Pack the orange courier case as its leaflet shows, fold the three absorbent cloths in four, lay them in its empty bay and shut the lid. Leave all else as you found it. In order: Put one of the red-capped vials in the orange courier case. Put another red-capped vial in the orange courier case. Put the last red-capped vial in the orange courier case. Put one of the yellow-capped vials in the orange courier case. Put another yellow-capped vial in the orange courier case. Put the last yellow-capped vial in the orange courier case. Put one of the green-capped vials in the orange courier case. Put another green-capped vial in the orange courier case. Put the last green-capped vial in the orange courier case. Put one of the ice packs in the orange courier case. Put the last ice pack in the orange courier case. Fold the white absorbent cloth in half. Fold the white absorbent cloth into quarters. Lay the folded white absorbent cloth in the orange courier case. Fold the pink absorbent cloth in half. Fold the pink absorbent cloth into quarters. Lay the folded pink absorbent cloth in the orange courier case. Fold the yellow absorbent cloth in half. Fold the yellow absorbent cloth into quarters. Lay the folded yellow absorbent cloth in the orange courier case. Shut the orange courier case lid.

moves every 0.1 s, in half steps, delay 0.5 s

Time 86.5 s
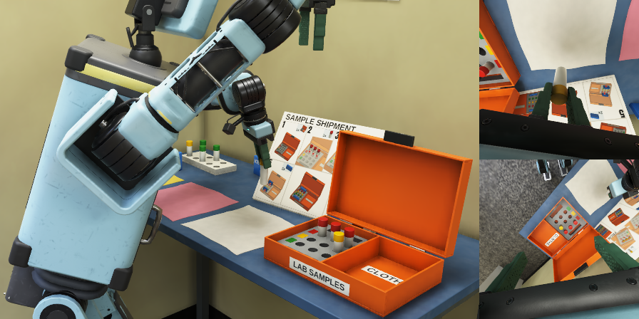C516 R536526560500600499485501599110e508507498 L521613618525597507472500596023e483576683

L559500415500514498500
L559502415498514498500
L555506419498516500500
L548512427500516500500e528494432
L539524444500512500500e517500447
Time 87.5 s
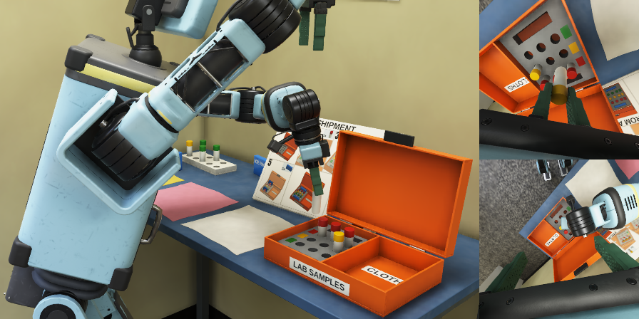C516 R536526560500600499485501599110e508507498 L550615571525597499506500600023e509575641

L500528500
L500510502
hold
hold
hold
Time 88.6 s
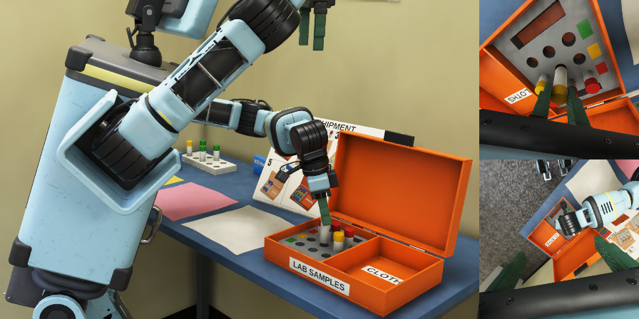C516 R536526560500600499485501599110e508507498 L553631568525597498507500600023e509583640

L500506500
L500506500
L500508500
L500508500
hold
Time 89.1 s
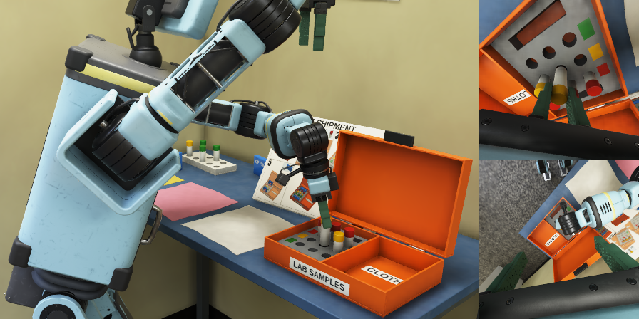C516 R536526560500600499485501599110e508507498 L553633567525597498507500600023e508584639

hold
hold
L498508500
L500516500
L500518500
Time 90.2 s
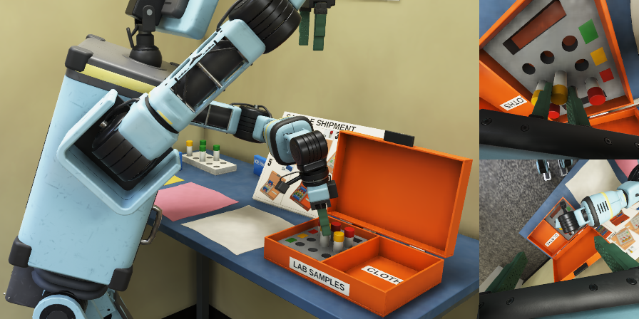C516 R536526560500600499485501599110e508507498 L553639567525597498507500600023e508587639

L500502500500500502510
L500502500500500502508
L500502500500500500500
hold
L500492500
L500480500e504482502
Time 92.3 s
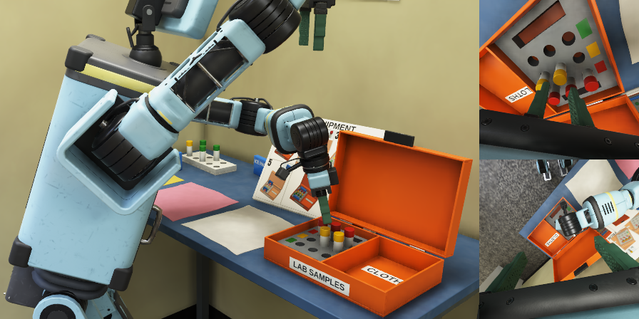C516 R536526560500600499485500599110e508507498 L552629569525597498506500600031e508582643

L445480583500484500500
L445484585500486500500
L445486587502484500503
L445488589502480502500e434484570
L447488589500476502500e428482570
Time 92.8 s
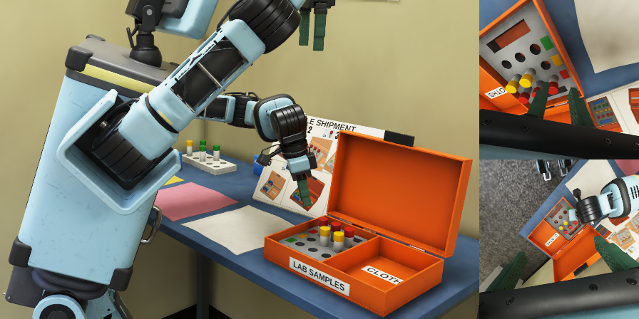C516 R536526560500600499485500599110e508507498 L539624589526597501494500600031e499580663

L449490589500474500500e422484566
L449494589500470500500e416486559
L451494591500470500500
L449498591500470502500
L449500591500470502500
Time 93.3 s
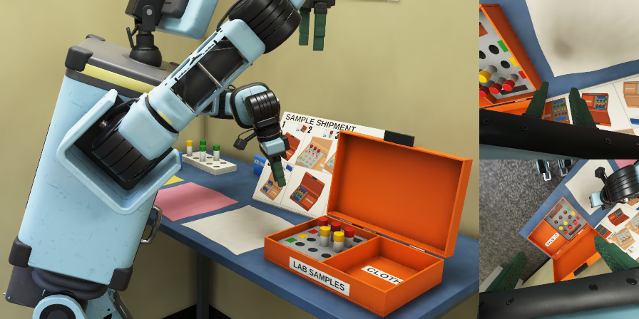C516 R536525560500600500485500599110e508507498 L523619615525597506475500597034e482577683

L453498591502470500500
L453500591502470500500
L451500591500470500500
L451500591500470502500
L451500591500470502500
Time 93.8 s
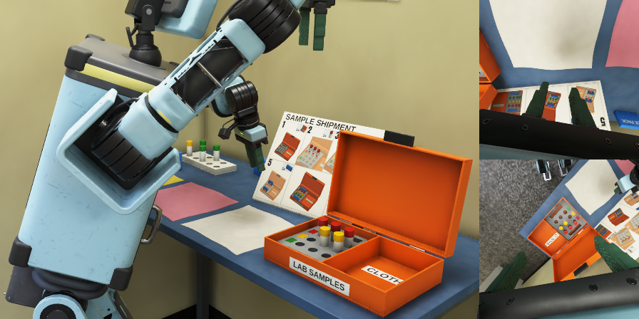C516 R536526560500600499485500599110e509507498 L510618638523597512452501587034e455573698

L453500591500470500500
L453500591500470500500
L455502591500470500500e421476481
L456502594500472500500e429482480
L458502594502476500500e435482480
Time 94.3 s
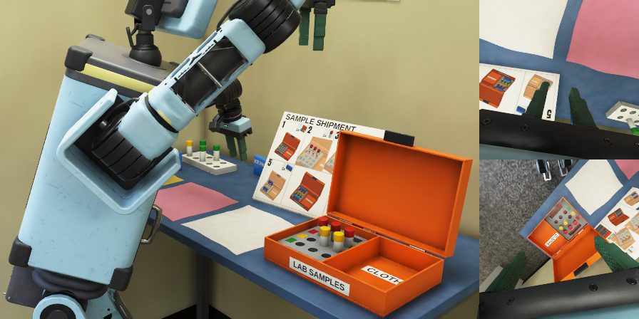C516 R536526560500600499485500599110e508507498 L496618666517597519427500568034e425564702

L458502594502482500500e445482479
L461506592500484500500
L463504592500484500500
L464504594500484500500
L464506596500484500500
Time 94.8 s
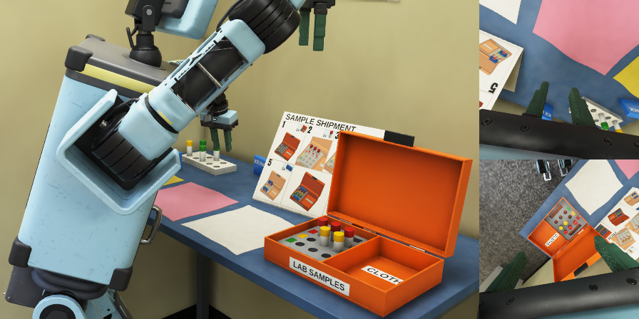C516 R536525560500600500485500599110e508507498 L485618690512597522412500548034e402557698

L464506594500484500500e490504495
L464504594502484500500
L464504594502484500500
L464506594500484500500
L466506594500484500500
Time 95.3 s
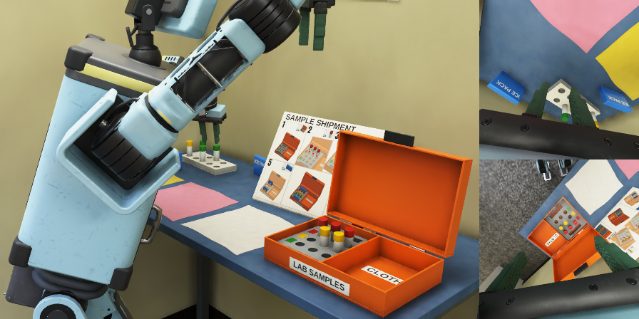C516 R536526560500600499485500599110e508507498 L474619716508597524406500533034e394553694

L466506594502484500500
L466506594502484500500e525516514
L466506594500484500500e531518514
L467506590500484500500e539518516
L471510584502486500500
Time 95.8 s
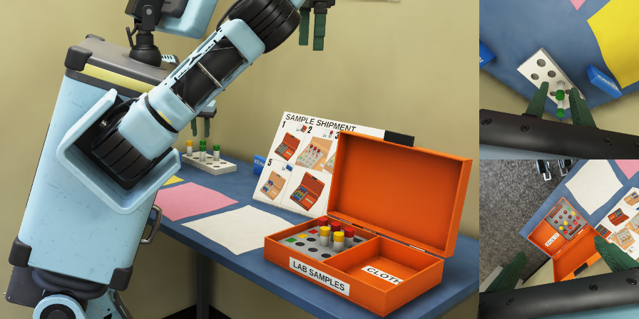C516 R536526560500600500485500599110e508507498 L464621743504597525402500518034e395554694

L478522563502490500500
L486536539502494500500
L495538520
L500532508
L500518502
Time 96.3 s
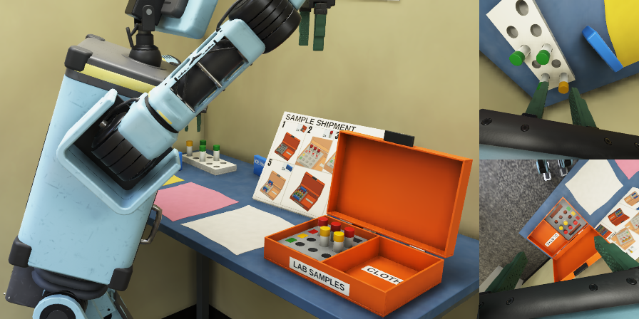C516 R536526560500600499485501599110e508507498 L455623769500597525400500503034e405559699

hold
hold
hold
L500514500500498500500
L502526500
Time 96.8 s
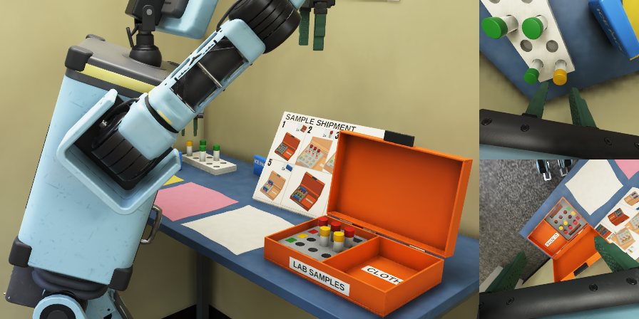C516 R536526560500600499485500599110e508507498 L452631777499597526400500499034e410561700

L502532500
L500532502
L500530502
L500526500
L500516500
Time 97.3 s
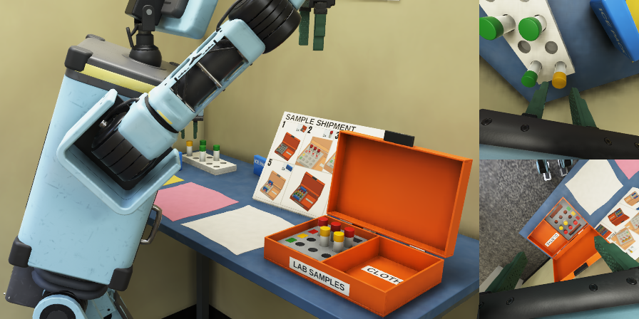C516 R536526560500600499485501599110e508507498 L452634777499597526400500498034e411562700

hold
hold
hold
L500500500500500500479
hold
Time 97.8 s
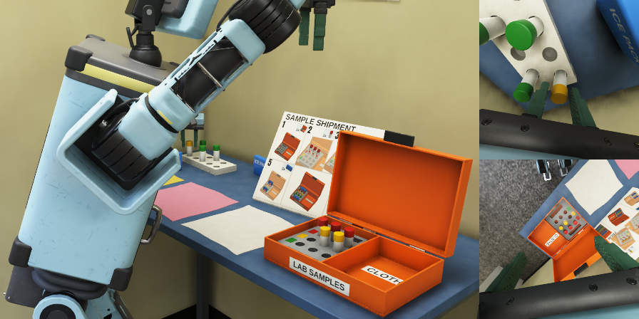C516 R536526560500600499485501599110e508507498 L452642777499596526400500498034e414563701

hold
hold
L500492500
L500478500
L500464500
L500454498
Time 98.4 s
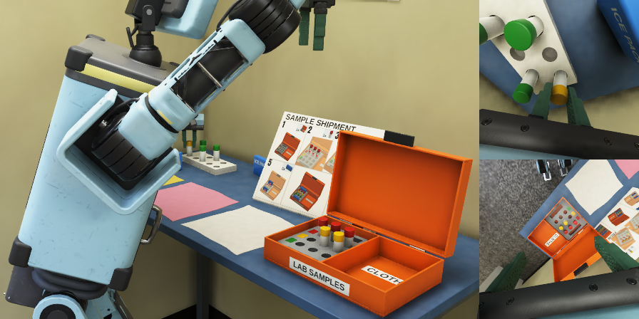C516 R536526560500600499485501599110e508507498 L452642777499596526400500498023e414563701

L500450498
L500446500
L502436494498500500500
L505424484
L512430461500504500500e463490488
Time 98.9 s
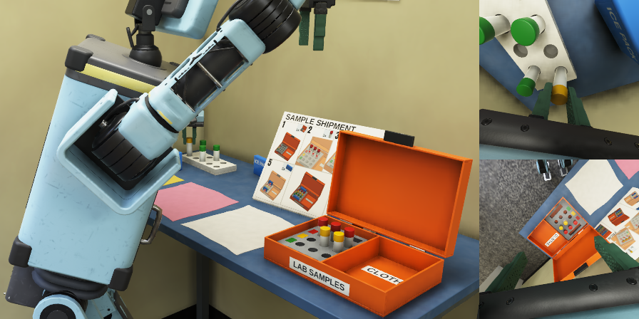C516 R536526560500600499485501599110e508507498 L452636777499596526400500498023e411562700

L524456431500512500500
L531480412500516500500
L534494404498518500500
L534498404498518500500
L534500404498516500500
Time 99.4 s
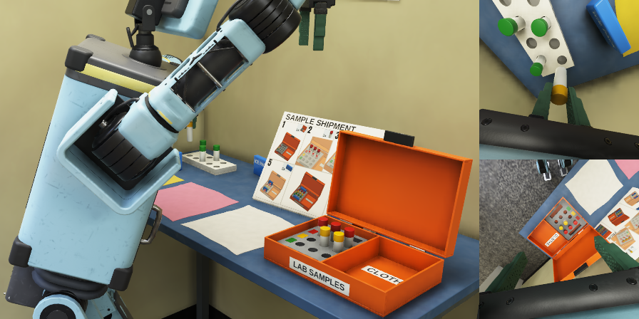C516 R536526560500600499485501599110e508507498 L453618774499597526400500498023e405559699

L534500404498516500500e479496489
L536500402498516500500e484500491
L536500402498516500500e492498496
L536500402498516500500e496498498
L536500402500516500500e502500502
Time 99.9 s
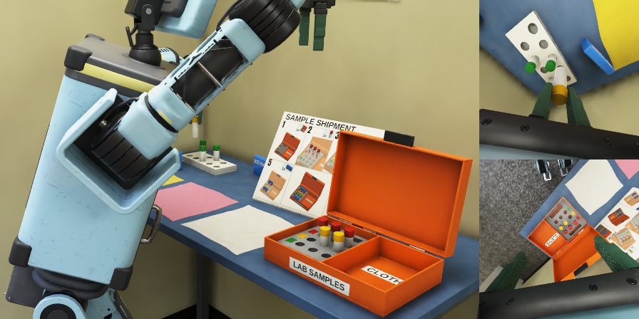C516 R536526560500600499485501599110e508507498 L462613750503596526401500514023e394554694

L534502402500516502500e510504507
L536498404498516500500e517504509
L536500404498516500500e525508514
L538498406498516500500
L540498406498516500500
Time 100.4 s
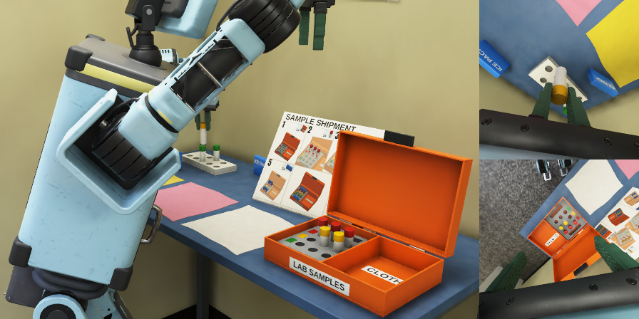C516 R536526560500600499485501599110e509507498 L472612720508596525405500530023e392554693

L542502406500520500500
L543500408500524500500
L545500409500526500500
L547500409500528500500
L549502409498530500500
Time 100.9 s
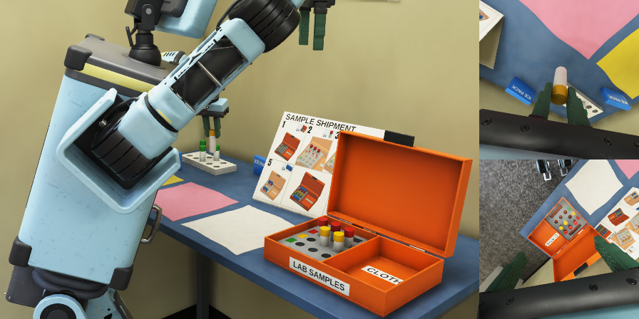C516 R536525560500600499485501599110e508507498 L481612696511597524410500543023e400556697

L551502409498530500500
L551502411500530500500
L551500411500530500500
L551500411500530500500e617526481
L553502411500530500500e616520471
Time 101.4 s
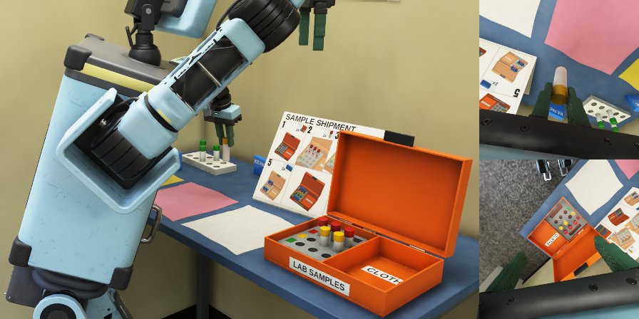C516 R536526560500600499485501599110e508507498 L493612670517596520423500563023e423563702

L553502411500530500500e610520464
L551500411500530500500e603518456
L551502411500532500500e597516450
L553502411498532500500e589512445
L551504411498530500500e584512441
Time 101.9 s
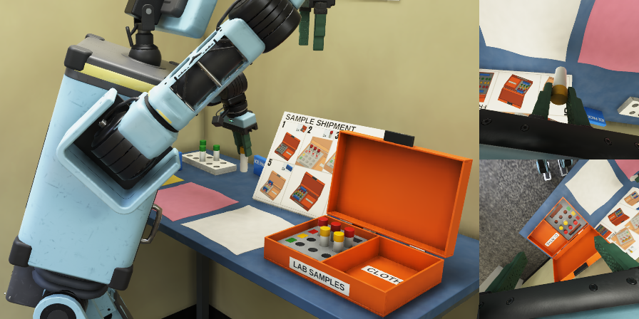C516 R536526560500600499485501599110e509507498 L507612645521597515444500583023e455571698

L553502411500528498500e578508436
L553504411500526498500e572504432
L553506413498522500500
L553506415498518500500
L555506413500518500500
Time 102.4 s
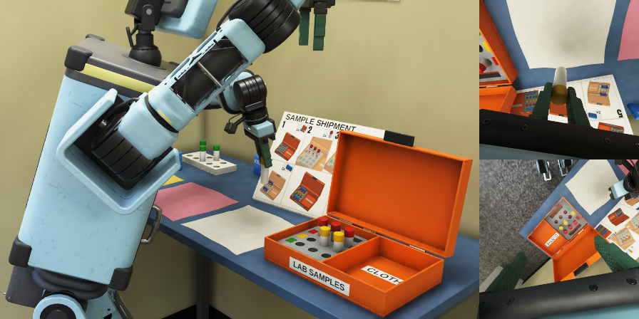C516 R536526560500600499485501599110e509507498 L521613619524597507471500596023e482575684

L553508415500518500500
L551510419498518500500
L544520434498516500500
L533534454500512500500
L518544473e505514478
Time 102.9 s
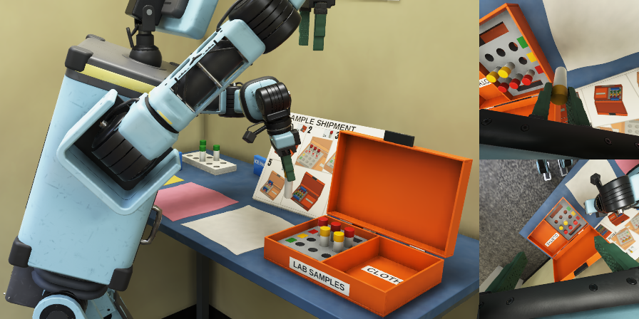C516 R536526560500600499485501599110e508507498 L536614595525597502492500600023e500577663

L507550488
L504548498498500498500
L502542502
L500526502
L500512500
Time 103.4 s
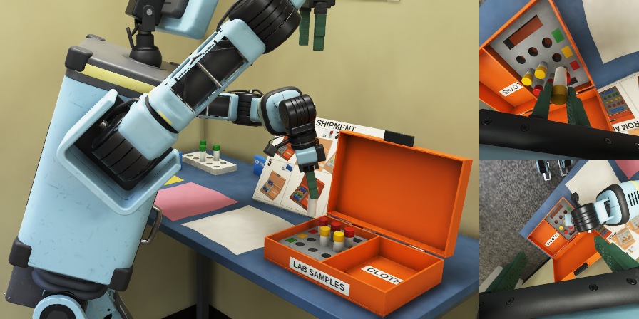C516 R536526560500600499485501599110e508507498 L547622576524597499506500600023e506579648

hold
L498500500
hold
L496500500
L490502497
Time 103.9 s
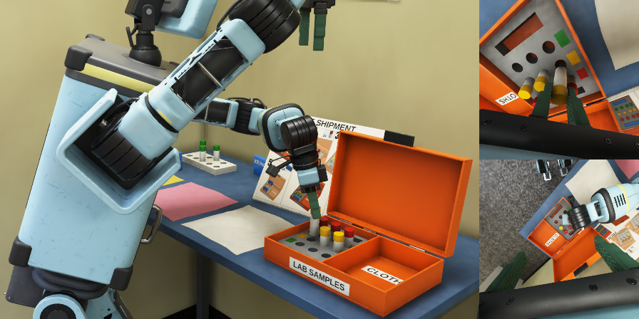C516 R536526560500600499485501599110e508507498 L548631576525597498506501600023e505584649

L490504497
L496506498
L500506500
L500504500
L500504500
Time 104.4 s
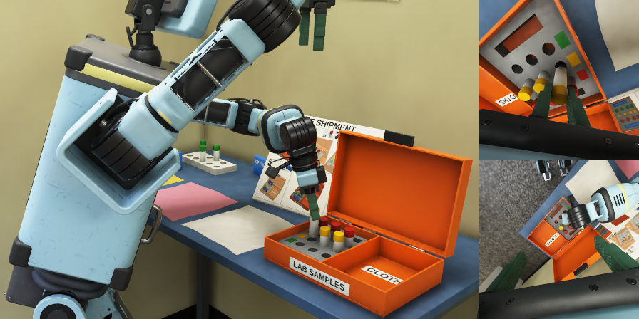C516 R536526560500600499485501599110e508507498 L547631576525597498507501600023e505584649

L500506500
L500506500
L500506500
L500506500
L500508500
